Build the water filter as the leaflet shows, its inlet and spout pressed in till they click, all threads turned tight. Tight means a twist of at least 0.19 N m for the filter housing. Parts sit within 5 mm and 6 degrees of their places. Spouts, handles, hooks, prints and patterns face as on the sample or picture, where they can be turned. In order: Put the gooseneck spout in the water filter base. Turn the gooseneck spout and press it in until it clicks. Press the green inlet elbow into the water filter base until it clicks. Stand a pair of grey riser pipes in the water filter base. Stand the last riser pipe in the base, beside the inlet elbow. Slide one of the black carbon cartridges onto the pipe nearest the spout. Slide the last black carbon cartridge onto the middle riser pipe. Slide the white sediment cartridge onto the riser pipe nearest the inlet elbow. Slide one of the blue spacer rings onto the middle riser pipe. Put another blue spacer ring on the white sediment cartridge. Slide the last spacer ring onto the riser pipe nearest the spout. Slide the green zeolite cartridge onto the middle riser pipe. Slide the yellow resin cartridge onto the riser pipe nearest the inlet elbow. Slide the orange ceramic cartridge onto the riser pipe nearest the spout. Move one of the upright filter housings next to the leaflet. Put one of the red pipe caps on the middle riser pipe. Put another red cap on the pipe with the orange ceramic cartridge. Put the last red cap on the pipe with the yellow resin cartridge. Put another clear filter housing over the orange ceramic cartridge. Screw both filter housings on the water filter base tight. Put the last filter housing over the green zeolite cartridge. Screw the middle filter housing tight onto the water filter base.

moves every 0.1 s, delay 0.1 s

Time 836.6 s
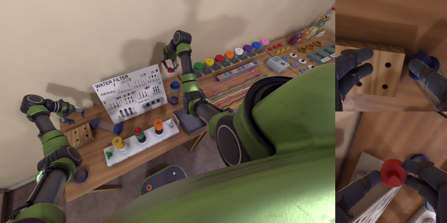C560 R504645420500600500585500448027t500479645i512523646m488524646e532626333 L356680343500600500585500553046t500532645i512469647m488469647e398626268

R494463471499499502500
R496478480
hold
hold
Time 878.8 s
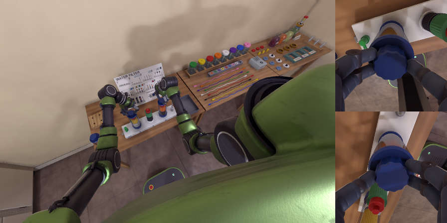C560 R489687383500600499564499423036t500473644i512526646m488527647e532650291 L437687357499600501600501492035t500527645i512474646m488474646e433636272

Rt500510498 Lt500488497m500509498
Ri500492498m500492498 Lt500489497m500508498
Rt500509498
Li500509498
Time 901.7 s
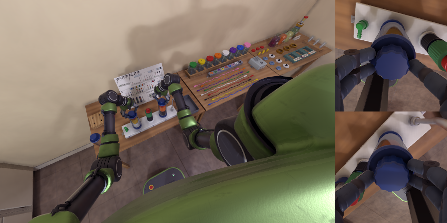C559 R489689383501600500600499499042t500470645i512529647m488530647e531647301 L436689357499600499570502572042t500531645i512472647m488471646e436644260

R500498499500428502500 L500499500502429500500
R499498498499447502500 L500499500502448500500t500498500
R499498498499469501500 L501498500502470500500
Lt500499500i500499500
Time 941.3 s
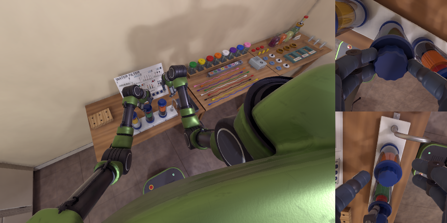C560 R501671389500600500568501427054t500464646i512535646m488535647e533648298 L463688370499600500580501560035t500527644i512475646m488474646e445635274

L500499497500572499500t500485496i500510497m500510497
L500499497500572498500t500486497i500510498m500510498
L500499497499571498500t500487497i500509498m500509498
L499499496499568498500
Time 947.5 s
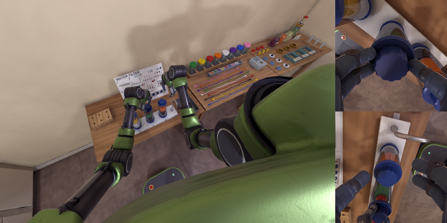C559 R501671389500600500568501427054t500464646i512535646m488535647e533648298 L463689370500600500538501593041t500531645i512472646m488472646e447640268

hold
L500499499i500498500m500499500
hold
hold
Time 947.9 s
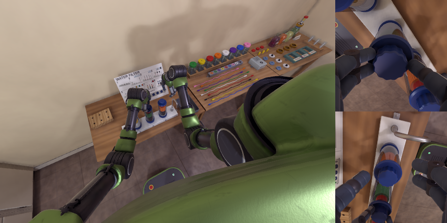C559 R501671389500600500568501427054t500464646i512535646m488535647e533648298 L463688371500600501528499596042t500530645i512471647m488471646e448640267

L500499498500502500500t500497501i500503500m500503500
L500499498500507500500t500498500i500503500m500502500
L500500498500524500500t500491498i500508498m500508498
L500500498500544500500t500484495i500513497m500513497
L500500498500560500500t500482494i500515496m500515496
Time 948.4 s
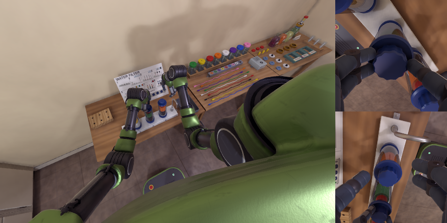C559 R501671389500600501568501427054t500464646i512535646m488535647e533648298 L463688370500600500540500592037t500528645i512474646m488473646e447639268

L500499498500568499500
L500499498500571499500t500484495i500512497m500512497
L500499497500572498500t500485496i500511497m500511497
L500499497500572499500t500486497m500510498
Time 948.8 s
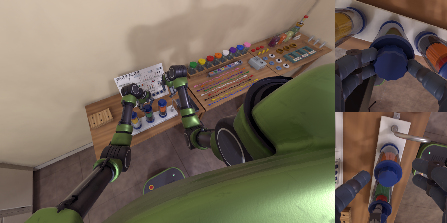C560 R501671389500600500568501427054t500464646i512535646m488535647e533648298 L463689370499600500590501544035t500527644i512475646m488475646e444633277

L500499497500572499500i500510498
L500499497499571499500t500487497
L500499497499568499500i500509498m500509498
L500499496499550499500t500488497
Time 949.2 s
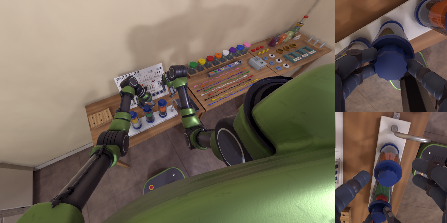C559 R501671389500600501568501427054t500464646i512535646m488535647e533648298 L463689370499600501595501469036t500527645i512475646m488474646e444619291

L500498496499529499500t500489497i500508498m500508498
hold
hold
hold
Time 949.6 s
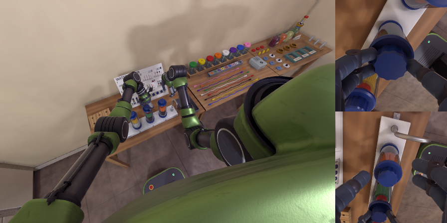C560 R501671389500600500568501427054t500464646i512535646m488535647e533648297 L463689370500600500579499439036t500527645i512474646m488474646e446613296

hold
L499499497500498500500t500492498i500506499m500506499
L499499497500493500500t500497500i500502500m500502500
L499499498500475500500t500501500i500499500m500499500
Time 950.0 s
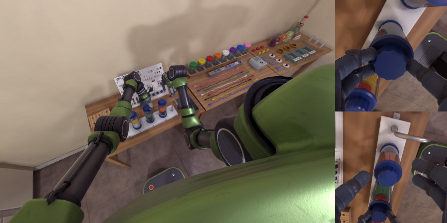C560 R501671389500600500568501427054t500464646i512535646m488535647e533648297 L463689370500600500580500440036t500527645i512474646m488474646e446613296

L499499498500456500500t500502500i500498500m500498500
L499499498500440500500t500502500
L500499498501433499500
L500498498501430499500
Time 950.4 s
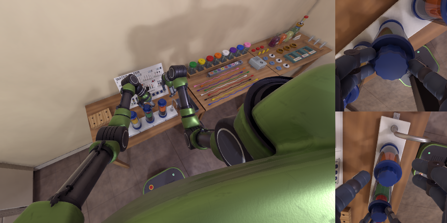C560 R501671389500600500568501427054t500464646i512535646m488535647e533648298 L463689370499600500599501489041t500530645i512472647m488472647e444626286

L500499498501429499500
L500498499501429499500
L500499499501429499500
L500498499501429499500t500499499
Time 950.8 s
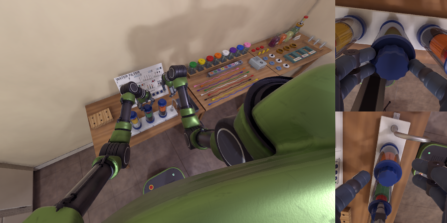C559 R501671389500600500568501427054t500464646i512535646m488535647e533648298 L463689370499600499579501561042t500531645i512472647m488472647e445636273

L500499499501433499500
L500498500502451500500t500498499
L501499500502471500500
hold
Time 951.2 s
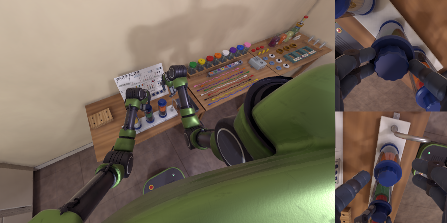C559 R501671389500600500568501427054t500464646i512535646m488535647e533648298 L463689371500600500531500595041t500530644i512472646m488472647e448640268

hold
L500499498t500500501
hold
Lt500498501i500503500
L500499498500502500500t500497499i500504499m500504499
L500499498500506500500t500488497i500510498m500511498
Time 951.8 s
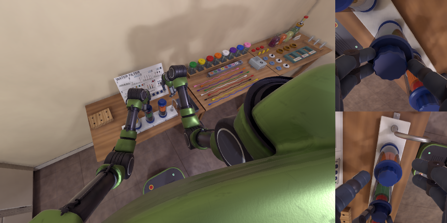C559 R501671389500600500568501427054t500464646i512535646m488535647e533648298 L463689370500600501528499596040t500529645i512472647m488471647e448640267

L500500498499524500500t500480493i500516495m500517495
L500500498499544500500t500480493i500516495
L500499498500560500500t500482494i500514496m500514496
L500499498500568499500t500487497i500510498m500510498
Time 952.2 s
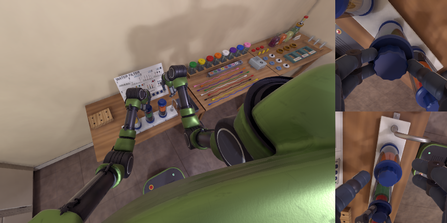C560 R501671389500600500568501427054t500464646i512535646m488535647e533648298 L463689370499600500553501585035t500527644i512475646m488474646e446638270

L500499497501571499500t500486497i500511498m500511498
L500499497500572498500t500485496i500512497m500512497
L500499497500572498500
L500499497499572499500t500485496i500511497m500511497
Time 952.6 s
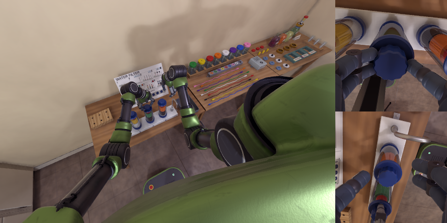C559 R501671389500600501568501427054t500464646i512535646m488535647e533648298 L463689370499600500597501526036t500527644i512475646m488474646e444631280

L500499497499572499500t500487497m500510498
L500499496499568499500t500489497i500508498m500508498
L500499496499550499500t500488497i500509498m500509498
L500499496499529499500
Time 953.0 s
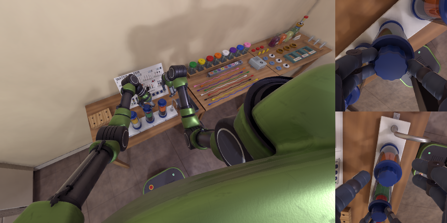C559 R501671389500600501568501427054t500464646i512535646m488535647e533648298 L463689370500600500588500452036t500528644i512475646m488474646e445615294

Lt500490498i500508498m500507498
Lt500492499i500506499m500506499
Lt500491498i500507498
hold
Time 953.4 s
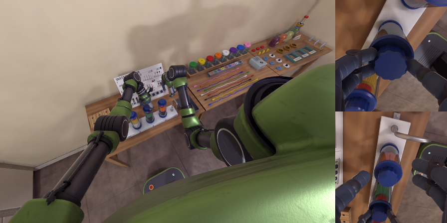C560 R501671389500600500568501427054t500464646i512535646m488535647e533648298 L463689370500600500579499438037t500528645i512474646m488474646e446612296

Lt500493499i500506499m500505499
L499499497500498500500t500498500i500502500m500502500
L499499497500493500500t500501500i500499500m500499500
L499499498501475500500t500503500i500498500m500498500
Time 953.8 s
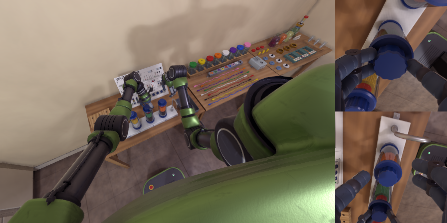C560 R501671389500600500568501427054t500464646i512535646m488535647e533648298 L463689370500600499580499440038t500528645i512473647m488472647e445612296

L499499498501456500500
L499499498501440500500
L500498498500433499500
L500498498500430499500i500498500m500499500
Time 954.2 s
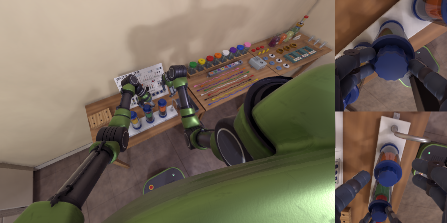C560 R501671389500600500568501427054t500464646i512535646m488535647e533648298 L463689370499600500599501489042t500531645i512472647m488471647e444626285

L500498499501429499500t500499500
L500499499501429499500i500499500
L500499499501429499500
L500499499501429499500
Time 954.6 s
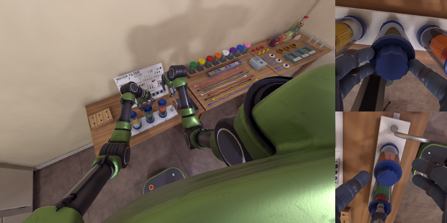C559 R501671389500600500568501427054t500464646i512535646m488535647e533648298 L463689370499600499579501561043t500531645i512470647m488470647e445636273

L500498499501433500500
L500498499502451500500
L501498499502471500500
hold
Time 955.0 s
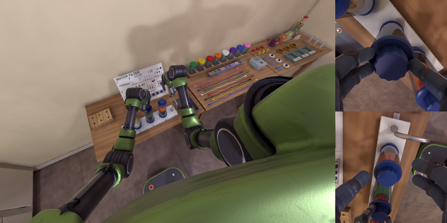C559 R501671389500600500568501427054t500464646i512535646m488535647e533648298 L463689370500600500531500595043t500530645i512470647m488470647e448640268

hold
hold
Lt500501500
L500499499500501500500t500497500i500504500m500504500
L500499499500502500500t500495499i500504499m500504499
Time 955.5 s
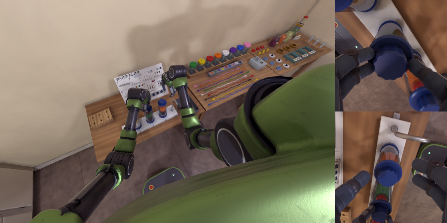C559 R501671389500600500568501427054t500464646i512535646m488535647e533648298 L463689370500600501528500596042t500530645i512471647m488471647e448640267

L499499498500507500500t500498500i500503500m500503500
L499500498500524500500t500495499i500504499m500505499
L500500498500544500500t500488497i500510498m500510498
L500500498500560500500t500482494i500514496m500514496
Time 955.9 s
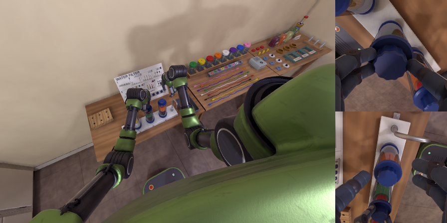C559 R501671389500600500568501427054t500464646i512535646m488535647e533648298 L463689370499600500546500589037t500528645i512474646m488474646e447639268

L500500498500568499500t500483495i500511497m500512497
L500499498500570499500t500485495
L500499497500571498500t500486497i500509498m500510498
L500499497500572499500t500487497i500508498m500509498
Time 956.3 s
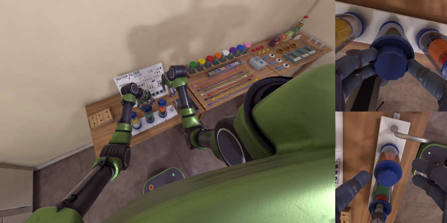C560 R501671389500600500568501427054t500464646i512535646m488535647e533648298 L463689370499600500594501535035t500527645i512475646m488474646e444633277

L500499497500572499500t500488497
L500499497499572499500t500489497i500507498m500508498
L500499497499568499500
L499499496499550499500t500490498
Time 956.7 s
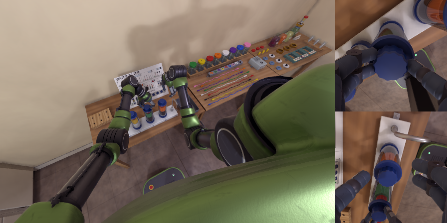C559 R501671389500600501568501427054t500464646i512535646m488535647e533648298 L463689370500600501592501460036t500527645i512475646m488474646e444619291

L499499496499529499500i500506499
hold
hold
Lm500507498
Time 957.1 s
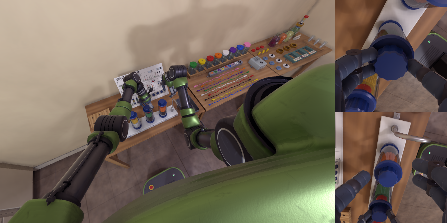C560 R501671389500600500568501427054t500464646i512535646m488535647e533648298 L463689370501600500579499438036t500528645i512474646m488474646e445612296

hold
Lt500493498i500505499m500505499
L499499497500498500500t500498500i500502500m500502500
L499499497500493500500t500501500i500499500m500499500
L499499497500475500500t500502500i500498500m500498500
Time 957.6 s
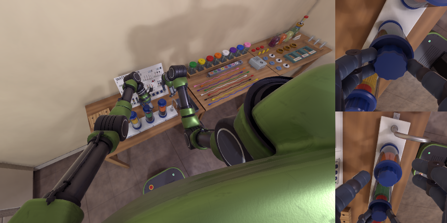C560 R501671389500600500568501427054t500464646i512535646m488535647e533648298 L463689370500600500579499439037t500528645i512474646m488473647e445613296

L500499498500456500500t500502500i500498500m500498500
L500499498500440500500
L500498498501433500500i500499500
L500498498501430499500
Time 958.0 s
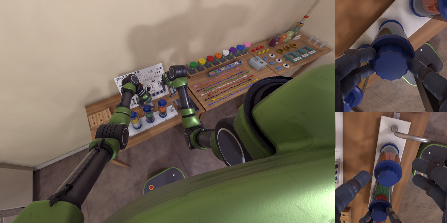C560 R501671389500600500568501427054t500464646i512535646m488535647e533648298 L463689370499600500598500480041t500530645i512472647m488472647e444626285

L500498499501429499500
L500498499501429499500
L500499499501429499500
L500499499501429499500
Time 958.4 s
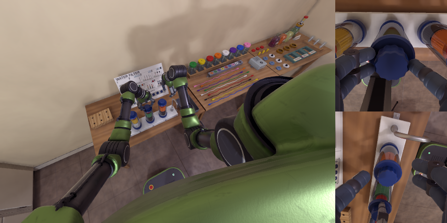C559 R501671389500600500568501427054t500464646i512535646m488535647e533648298 L463689370499600499585501553042t500531645i512471647m488471647e445636273

L500499499501433499500
L501498500502451499500t500499499
L501498500502472500500
hold
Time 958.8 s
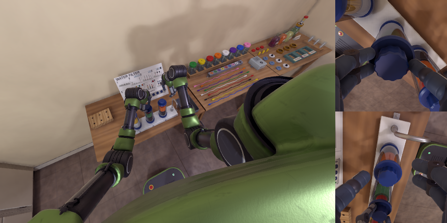C559 R501671389500600500568501427054t500464646i512535646m488535647e533648298 L463689370500600500534500594042t500530645i512471647m488471647e448640268

Lt500500501i500499500m500499500
L500500498500499500500
hold
hold
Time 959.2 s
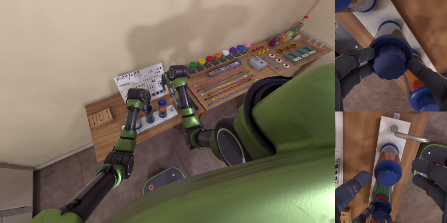C559 R501671389500600500568501427054t500464646i512535646m488535647e533648298 L463689371500600501528499596042t500530646i512471647m488471647e448640267

L499499498500501500500t500497500i500503500m500504500
L499499498500506500500t500494499i500504499m500504499
L499499498500524500500t500497500i500503500m500503500
L500500498500544500500t500495498i500504499m500504499
L500500498500560500500t500489497i500507498m500508498
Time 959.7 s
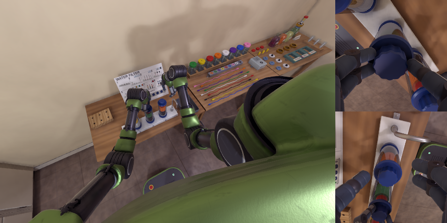C559 R501671389500600500568501427054t500464646i512535646m488535647e533648298 L463689370500600500540500592038t500528646i512473646m488473646e447639268

L500499498500568499500t500485495i500510497m500510497
L500499498500571499500t500486496i500508498m500509498
L500499497500572499500i500508498m500509498
L500499497500572499500
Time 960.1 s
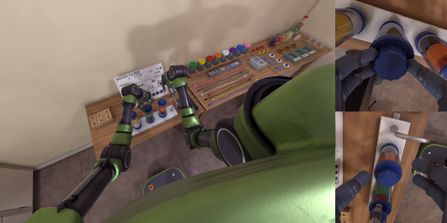C560 R501671389500600500568501427054t500464646i512535646m488535647e533648298 L463690370499600500590501544036t500527645i512474646m488474646e444633277

L500499497500572498500
L499499497499571498500
L499498497499568499500
L499498496499550499500
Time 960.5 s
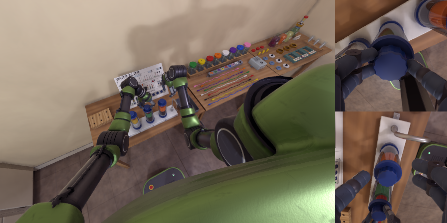C559 R501671389500600501568501427054t500464646i512535646m488535647e533648298 L463690370500600501595500469035t500527645i512475646m488474646e444619291

hold
hold
hold
L499498496500502500500
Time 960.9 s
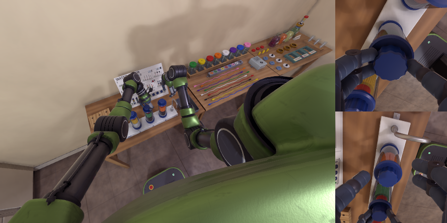C560 R501671389500600500568501427054t500464646i512535646m488535647e533648297 L463690370501600500579499439035t500527645i512475646m488474646e445612296

hold
hold
hold
L499498497500498500500t500490498i500506499m500507499
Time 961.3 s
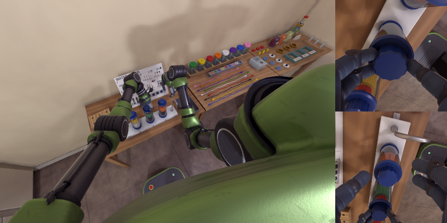C560 R501671389500600500568501427054t500464646i512535646m488535647e533648297 L463690370501600500578500438035t500527645i512474646m488474646e445612296

L499498497500493500500t500497500i500502500m500502500
L499499497500475500500t500501500i500499500m500499500
L499499498500455500500t500502500i500498500m500498500
L500499498500440500500
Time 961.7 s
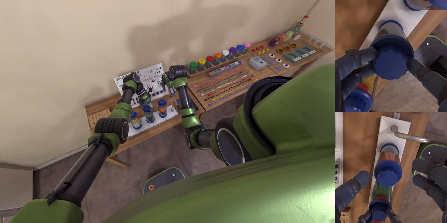C560 R501671389500600500568501427054t500464646i512535646m488535647e533648298 L463690370500600500589500455039t500529645i512473646m488473646e444618292

L500498498500432499500
L500498498500430499500
L500499499501429499500
L500499499501429499500
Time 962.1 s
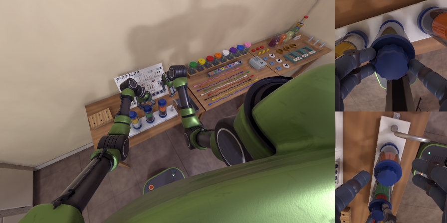C559 R501671389500600500568501427054t500464646i512535646m488535647e533648298 L463690370499600499596501527041t500530645i512472646m488472646e444632279

L500499499501429499500t500499499
L500498499501429499500
L500498499501433500500t500498499
L500498500502451500500
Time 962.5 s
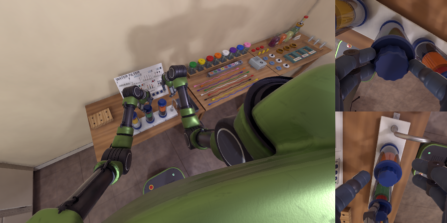C559 R501671389500600500568501427054t500464646i512535646m488535647e533648298 L463690370500600499551501586041t500530645i512472646m488472646e446639269

L501499500502471500500
L500499499
hold
L500499498t500500501
